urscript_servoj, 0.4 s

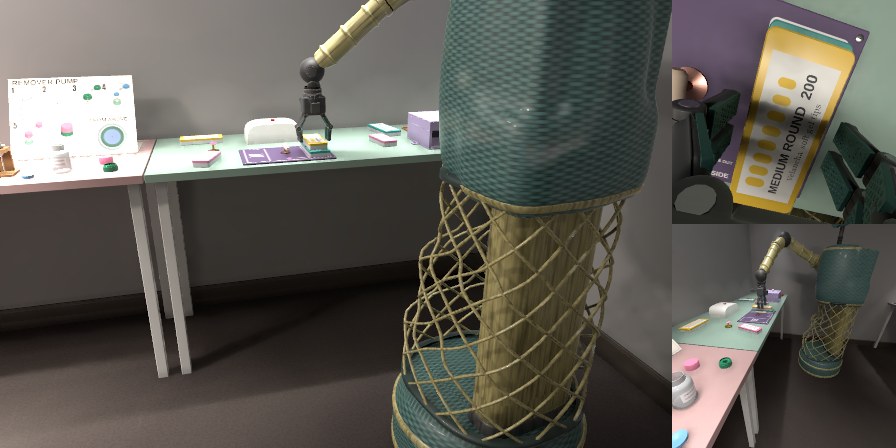R joints 117 -13 41 81 -43 -49 74, 728 242 856, 0 -1 -100, -20 -98 0, 88. Torso joints 630. Base. Camera -977 944 1233, 85 -39 -36, -42 -91 -1
servoj([2.0433, -0.2211, 0.7224, 1.4119, -0.7563, -0.8596, 1.2976])
rq_move(55)
set_torso([0.630])
set_base([0.000, 0.000, 0.0000])

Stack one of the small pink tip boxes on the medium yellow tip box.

servoj([2.1117, -0.1077, 0.7245, 1.5189, -0.7686, -0.8656, 1.2454])
set_base([0.000, 0.000, 0.0003])
